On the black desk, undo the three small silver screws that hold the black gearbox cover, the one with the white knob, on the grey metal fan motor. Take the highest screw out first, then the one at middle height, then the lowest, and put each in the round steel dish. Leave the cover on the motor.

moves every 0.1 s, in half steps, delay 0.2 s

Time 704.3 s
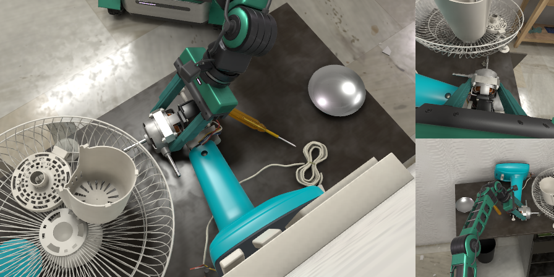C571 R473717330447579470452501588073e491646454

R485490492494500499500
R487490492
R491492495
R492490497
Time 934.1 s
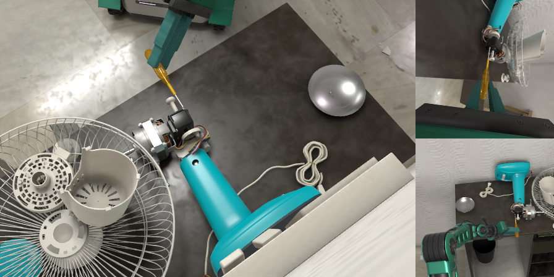C571 R468714365450550429456415472020e505609486

R504492497471496551500
R504494497479496536500
R504494497489496519500
hold
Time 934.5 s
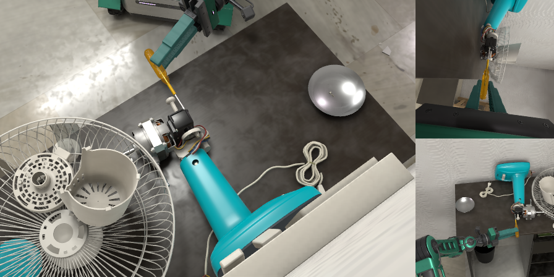C571 R468713365439511421493401492020e524636485

hold
hold
R502496502
R499496506498498498500
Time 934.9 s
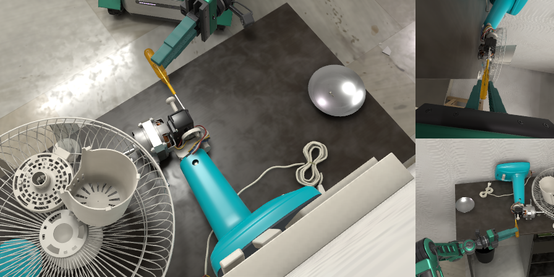C571 R468713365439505421498400495020e525638485

R497498510508498485500
R497500510519500466500
R497498508529502451500e422378498
R499500504534502440500e394366496
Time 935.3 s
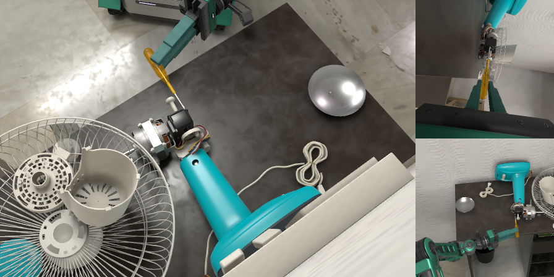C571 R468713366440509420494400493020e523635486

R503500504539502433500
R501500504544502425500
R505498505547500421500
R504496503544500423500
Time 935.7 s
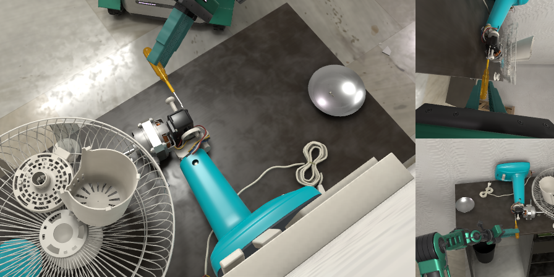C571 R468714367454555431450419469020e494598488

R504496503540500429500
R502496502537500434500
R501496504537500434500
R501498504537500436500
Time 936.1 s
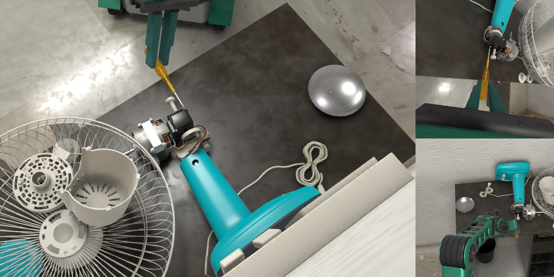C571 R469714367487586450421461453020e470588485

R497498504536500438500
R501498504534500438500
R499500504534502438500
R497500504534502438500
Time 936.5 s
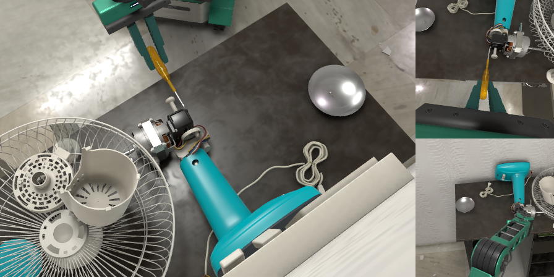C571 R470713367527593474414512450020e444591474

R497500504534500438500
R496500503532500440500
R497500504532502444500
R499498504529502447500
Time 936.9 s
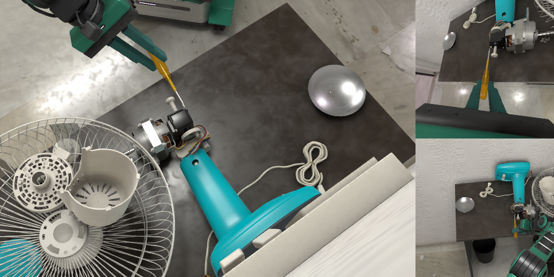C571 R470713368564577495428557460020e414611460

R499500504529502449500
R499500504529502449500e422730478
R499500504527502449500e443724490
R498500502529504449500e466718500
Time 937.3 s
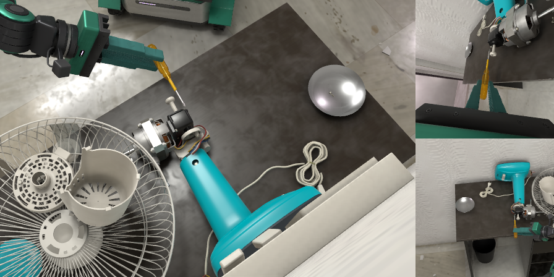C571 R470713368587548509455586476020e390645452

R499498504529504451500e494702503
R501496506524502455500e518678504
R501498504516502468500
R504498503
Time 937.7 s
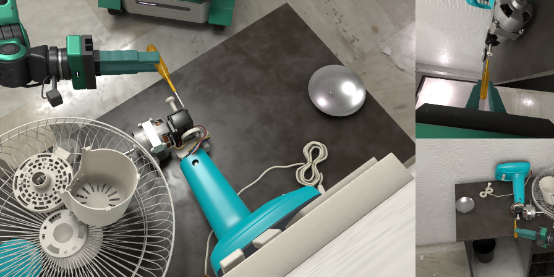C571 R470712368598513513488599496020e379681453

R506494501
R506496501500500500500
hold
hold
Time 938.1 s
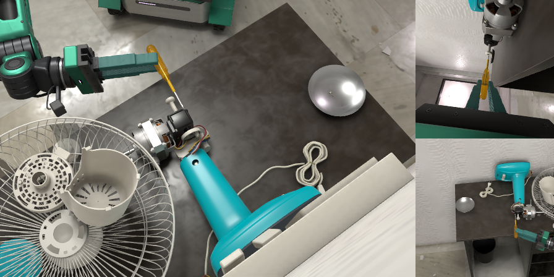C571 R470712368599498513502600503020e379694454

hold
R501494504500498500500
R502494502
hold
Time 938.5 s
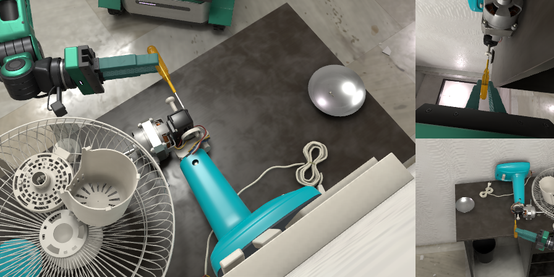C571 R470713367599497513502600504020e380695454

R504496501
R506496499
R506496499
hold
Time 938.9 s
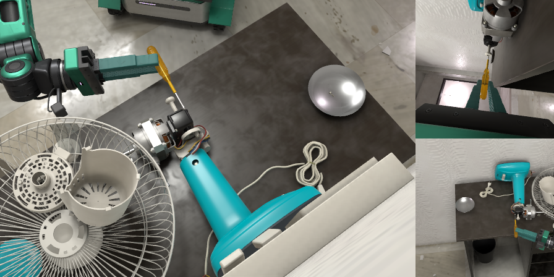C571 R470712367599497514502600504020e381696453

R506496501498500500500
hold
hold
hold
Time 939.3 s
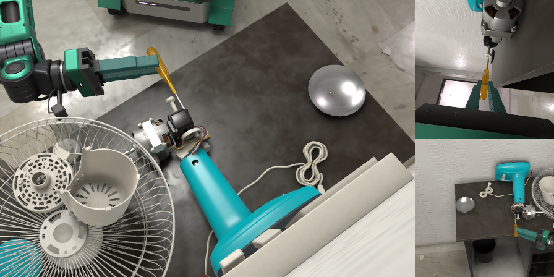C571 R470713366599497514502600504020e382696453

R508494501492500513500
R508496501484500526500
R508496499477500539500
R508496499469500548500e533376476
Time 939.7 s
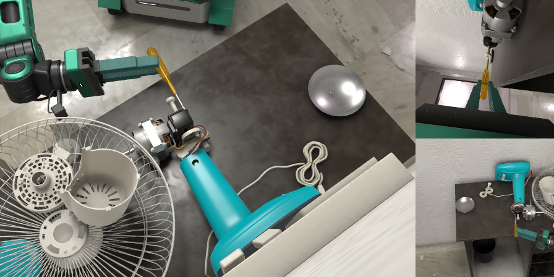C571 R470713366599504514496600501020e381688452

R506494499469500552500e547356480
R506496497469500550500e558356488
R504496497469498548500
R504496497469498550500
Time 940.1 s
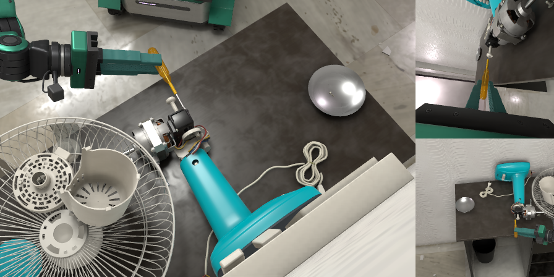C571 R470713367592538511464592482020e386654451

R504496497469500550500
R504496497467500554500
R503496496464498556500
R503494494462498560500
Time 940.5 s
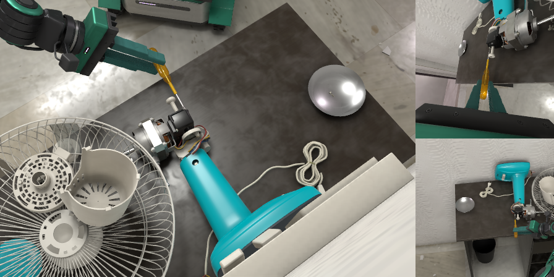C571 R470714367573569501436568465020e407618457

R501494494462498562500
R501492494462496562500e643434547
R501494494462496560500e629456545
R501492494462496560500
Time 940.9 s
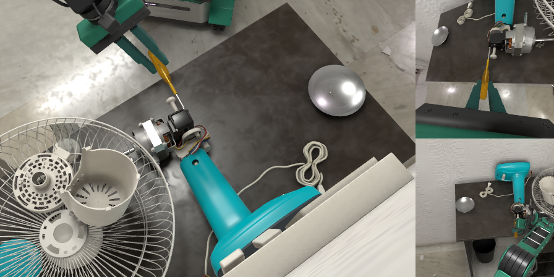C571 R470714366538591482416526452019e439595471

R501492496460496561500
R501492496459496563500
R503492496461496563500
R502492498463496564500
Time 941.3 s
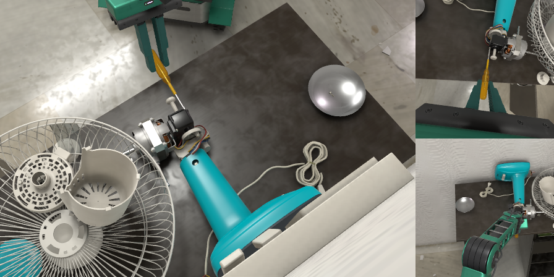C571 R469714366504592461415483450019e458588480

R502494498463496564500
R502494498463494564500
R502494498463494564500
R504494499465496564500
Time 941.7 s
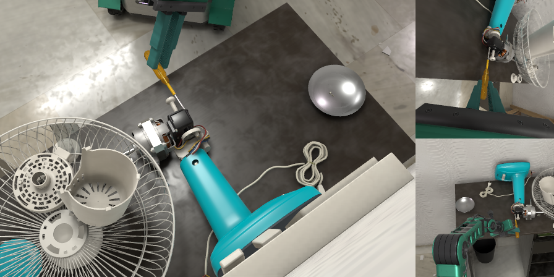C571 R469714366462567436438430463017e491598486

R504494499465496566500
R504494499466496562500
R504494499473496549500
R504494499481498534500
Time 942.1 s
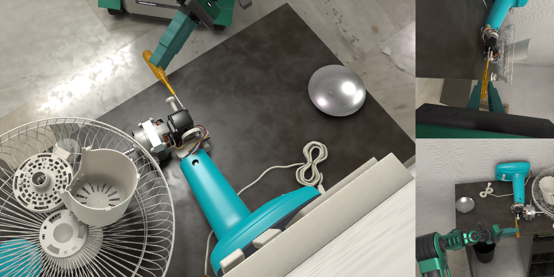C571 R468713365443532424472406481017e512617486

R504494499491498519500
hold
R502496498500498502500
hold
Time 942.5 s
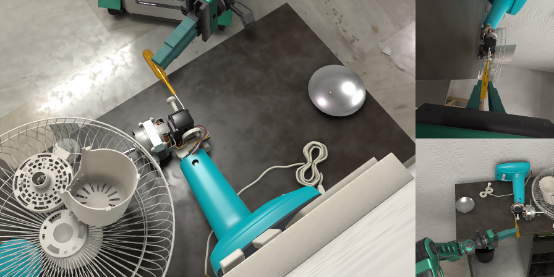C571 R469713365439505421498400496017e525639485

R502496500
R503496506
R501496510503500496500
R500498512511500479500
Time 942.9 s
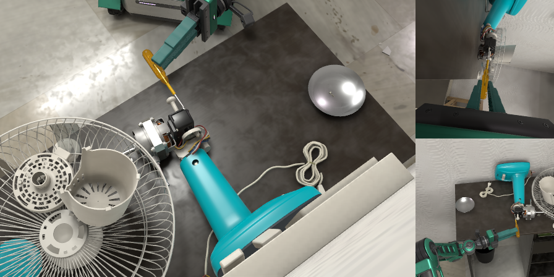C571 R469713365439505421498400495017e525639485

R497498508521502462500e444406495
R497498506529502447500e416374497
R501500504534502440500
R501500504539502431500
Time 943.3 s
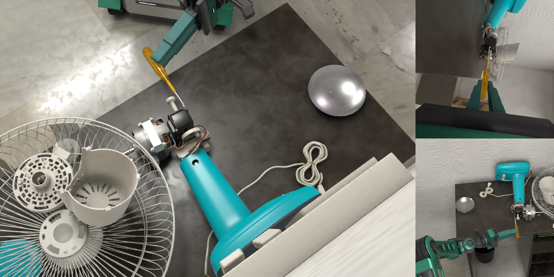C571 R469713367441524423480403486017e515619487

R501502504544502423500
R501496504547500419500
R507496505542498427500
R503496504539500431500
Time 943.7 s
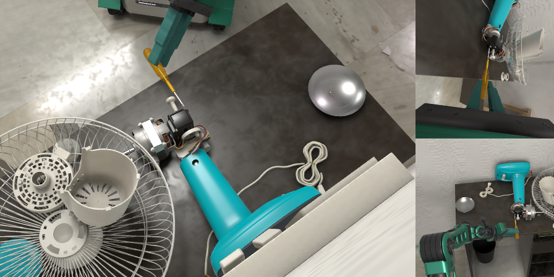C571 R468714367464569437436433463017e483592487

R502498502537500432500
R502498502535500436500
R499498504535500436500
R499500504537500436500
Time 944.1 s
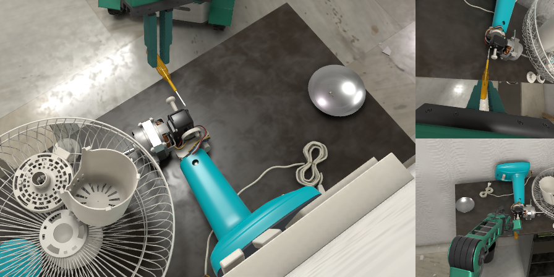C571 R470713368504592460415483451017e456587481

R497498504536500438500
R499500504534500438500
R499500504534502438500
R498502502535502436500
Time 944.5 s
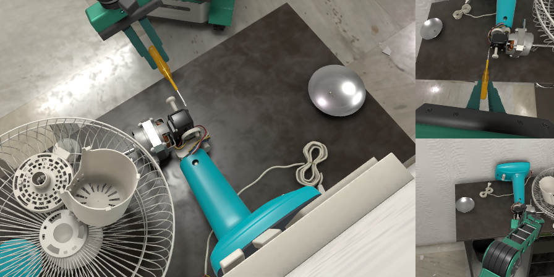C571 R470713368539590481416526452017e435595470

R497500504532502442500
R496500503529502445500
R499500504527502447500
R499502504527502449500
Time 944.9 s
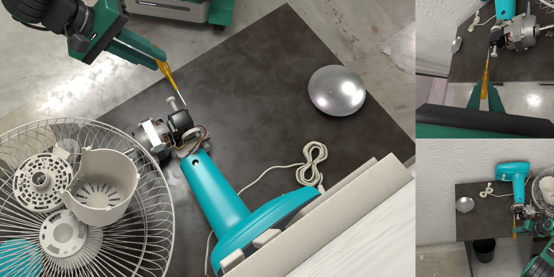C571 R471712368576565502439572467017e399628455

R501500504527502451500
R501500504529502451500e449726487
R499500504529502449500e468720500
R499500504527502451500e487702506
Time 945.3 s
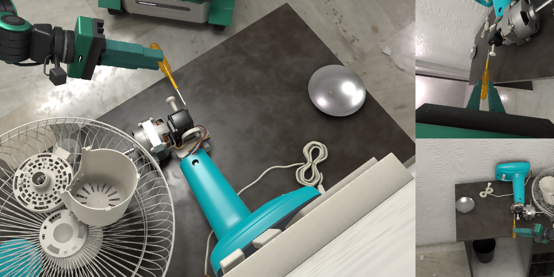C571 R471712368592538510464591481017e385654452

R501498504524502455500e511678506
R502498502516502470500e526626501
R504500501508502487500e531572494
hold
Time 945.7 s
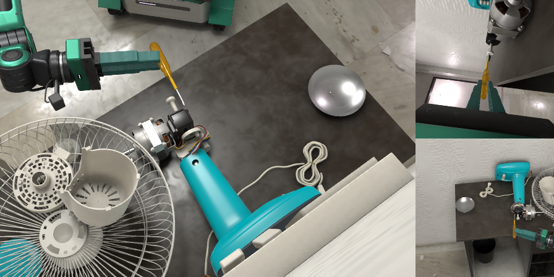C571 R470712368599503513497600500017e378688454

R506496501
hold
hold
hold
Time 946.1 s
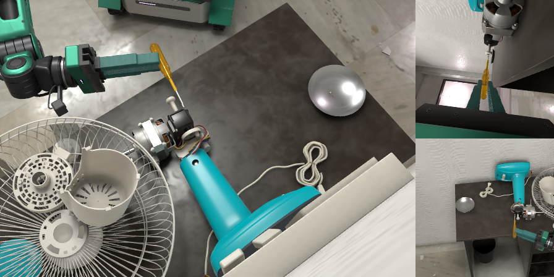C571 R471712368599497512502600504017e379694454

R501496508498500502500
R500496514495500505500
R502494516490498517500
R506494517484498530500
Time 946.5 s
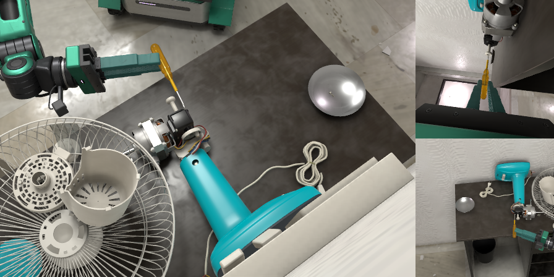C571 R471713368599498512502600503017e378692455

R510494515477498539500
R510496513474498545500
R513496512473498549500
R513494510473498549500
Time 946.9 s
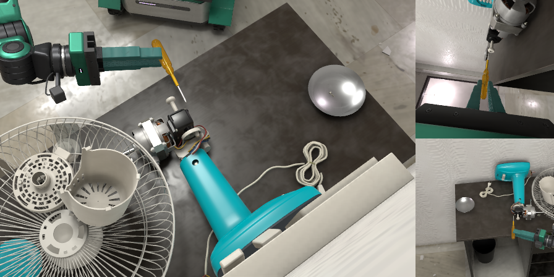C571 R471712371598517512484598493017e377674454

R513494508471498549500e566362507
R513496508471498551500e572366518
R511498510471498555500e590368524
R520500501468498556500
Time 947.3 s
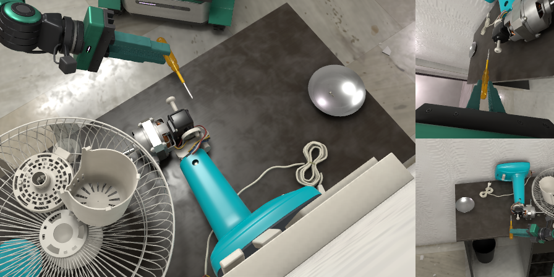C571 R475712372586550507453584473017e387636456

R530504488466498560500
R542508473466498560500
R547512462466500558500e653458502
R548518458469500552500
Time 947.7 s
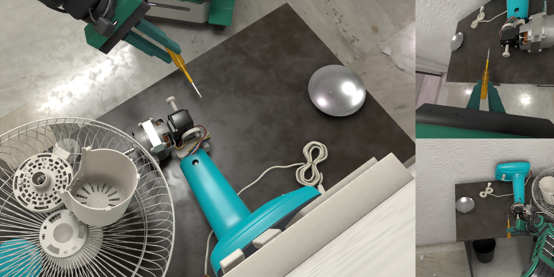C571 R479713371560580493427552456017e411606465

R546522456474500547500
R541526461481500534500
R532530470487500521500
R518528482
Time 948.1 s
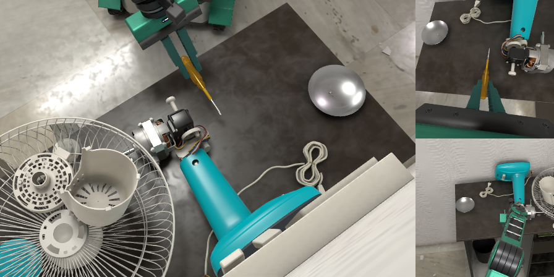C571 R488716362528593475415511448017e440597468

R509520493
R502508498500500500519
hold
hold
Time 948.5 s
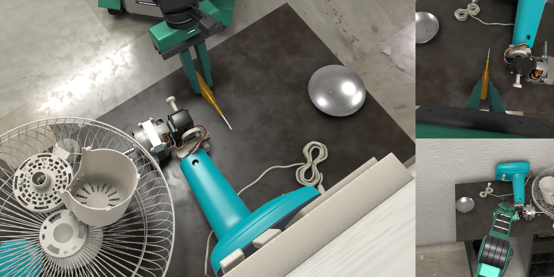C571 R493722358519593469415500448017e449601465

hold
hold
hold
hold
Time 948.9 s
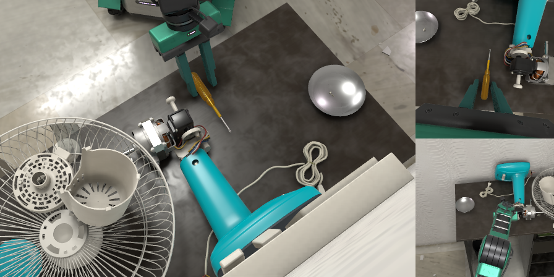C571 R493722358519593470415500448036e449601465

hold
hold
R500500502498500500500
R498502502496500497500
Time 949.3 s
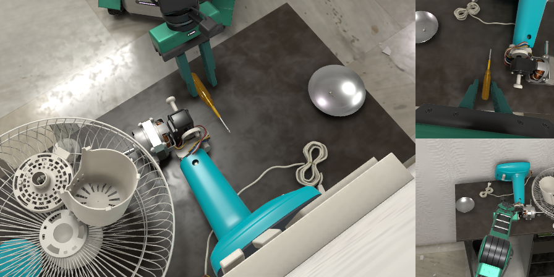C571 R493722358519593470415500448036e449601465

R496504501494500497500
R494504501494498497500
R497504504496498497500
R496500501496498497500
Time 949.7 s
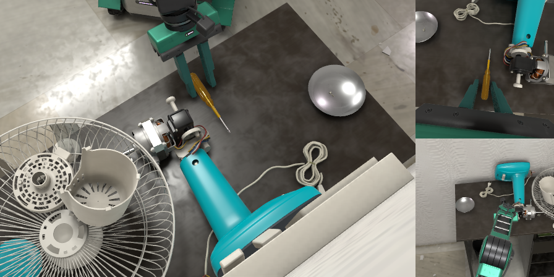C571 R492723357520592468415500448036e448601465

R500498502
hold
hold
R500498502500500500464
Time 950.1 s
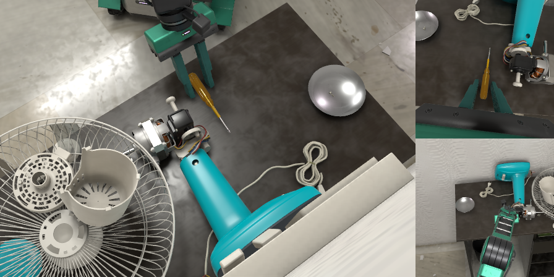C571 R491724357522591466416500446036e447601465

hold
hold
hold
hold
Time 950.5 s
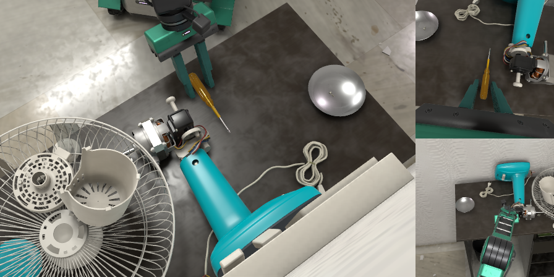C571 R491724357522591466416500446036e447601465

hold
hold
hold
R502492502
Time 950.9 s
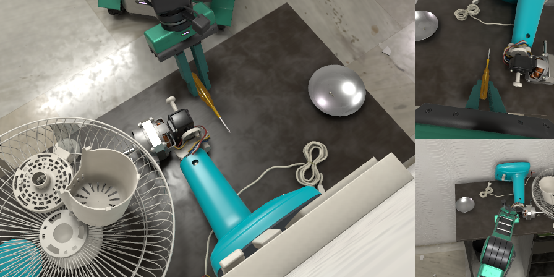C571 R491724357522591466416500446020e447601465

R499482504
R492468515500502500500
R484460528
R472458545502502502500
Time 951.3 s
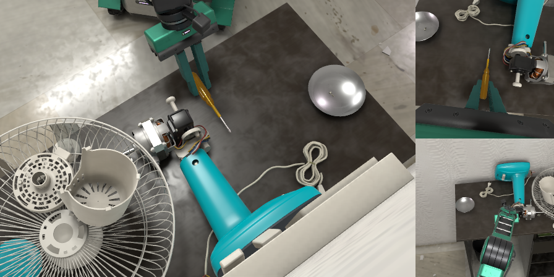C571 R491722358522591466416500446020e446599467

R458464557504504503500
R446472555
R436482544502502500500
R437492522
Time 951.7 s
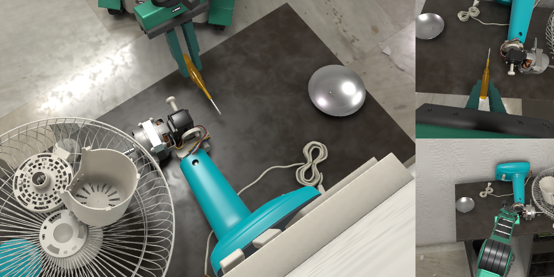C571 R484714367520592466414500448020e442589477

R439500504
R455504490
R472502484
R488498486
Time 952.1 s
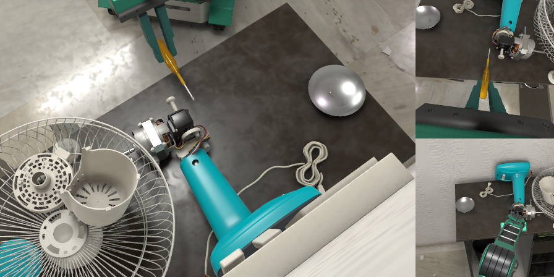C571 R472713371520592467414500449020e438587479

R499496492
hold
hold
R500498502
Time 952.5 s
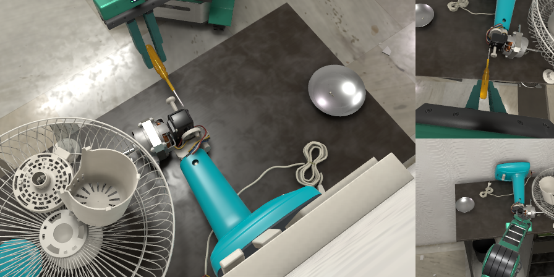C571 R468714368520592467414500449020e436588478

hold
hold
hold
R500498500
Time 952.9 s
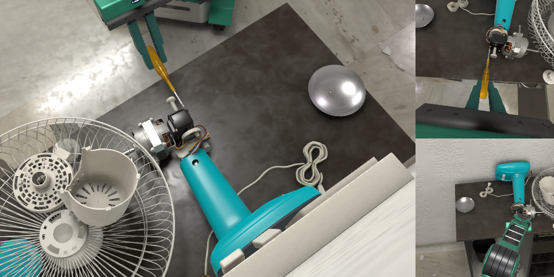C571 R468714368520592467414500449020e436589477

hold
R502498498
hold
R502498498
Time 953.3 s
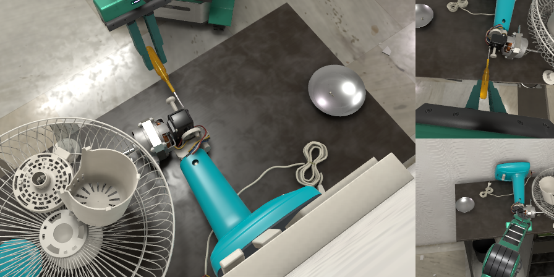C571 R468714367520592467414500449020e436589477

R502498498
R504498497
R504496497
R504496497
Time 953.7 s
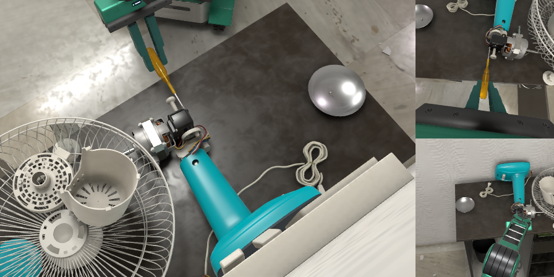C571 R469714367520592467414500449020e437589476

hold
hold
R504496497492500513500
R504496497484500528500
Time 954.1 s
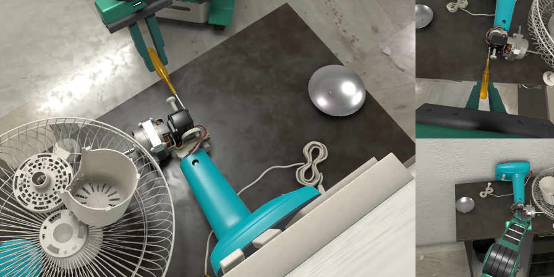C571 R469714366520592467414500449020e437590476

R504496497476500543500
R503496496469498554500
R503496496464496560500
R503496496464496562500
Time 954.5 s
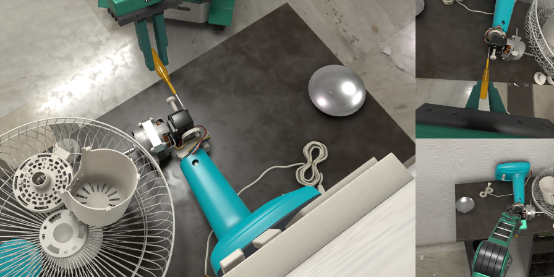C571 R469714366499590456416475451020e453587481

R503494496464496562500
R503494496466496562500
R503494496463496564500
R503494496465496564500
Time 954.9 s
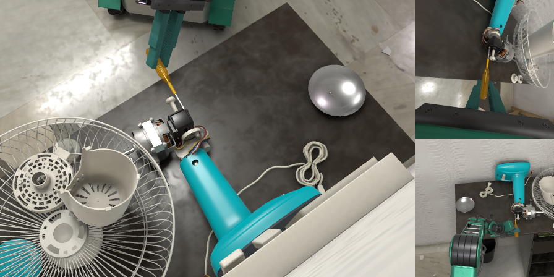C571 R469714366468571438434436461020e471592481

R504494497465496564500
R504494499466496562500
R504494499471496551500
R506494499479498538500e574624490
